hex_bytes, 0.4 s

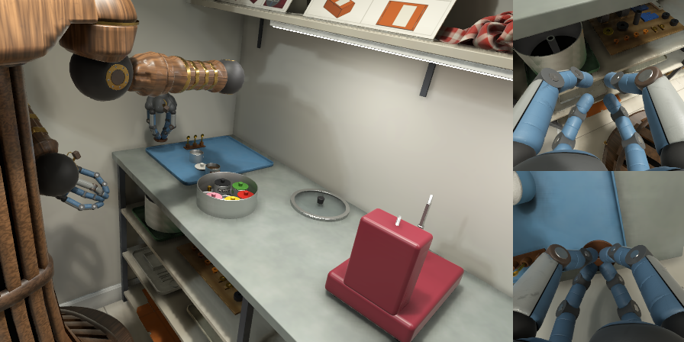R -332 586 1524, 0 100 1, -92 0 39, 10, tips 0 -15 179, 15 0 179, 0 15 179, -15 -1 179. L -473 732 1217, 84 49 23, 51 -60 -61, 29, tips 0 25 178, 24 0 178, 0 -24 178, -24 0 178. Base. Camera 1495, 5 42 91, 99 -12 0

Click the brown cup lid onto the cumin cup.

8B546470A7FE80C800FFF80082B7E47D98007E68007D87DA8368007E3800800800800800800D96800800800800800800800800800800800800800800800
